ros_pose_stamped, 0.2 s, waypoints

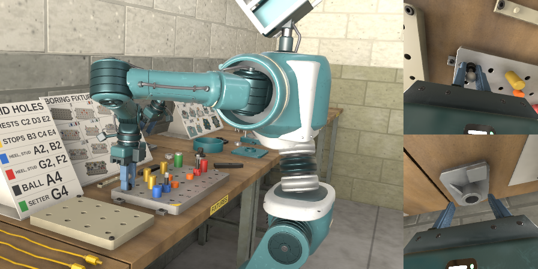R 694 -316 79, 50 1 -87, -1 100 0, 76. L 403 196 41, 0 0 -100, 0 -100 0, 21. Base. Camera -266 1133 431, 42 -89 -20, -90 -44 6
right_pose: {position: {x: 0.6939, y: -0.3159, z: 0.0786}, orientation: {x: -0.005, y: 0.967, z: 0.003, w: 0.256}}
right_gripper: {position: 0.0763}
left_pose: {position: {x: 0.4025, y: 0.1959, z: 0.0406}, orientation: {x: -1.000, y: 0.001, z: -0.001, w: 0.001}}
left_gripper: {position: 0.0211}
base: {forward: 0.0000, left: 0.0000, turn_left: 0.000}

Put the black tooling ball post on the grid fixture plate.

right_pose: {position: {x: 0.6997, y: -0.3157, z: 0.0696}, orientation: {x: -0.005, y: 0.967, z: 0.004, w: 0.256}}
left_pose: {position: {x: 0.4025, y: 0.1959, z: 0.0400}, orientation: {x: -1.000, y: 0.001, z: -0.001, w: 0.001}}
left_gripper: {position: 0.0321}
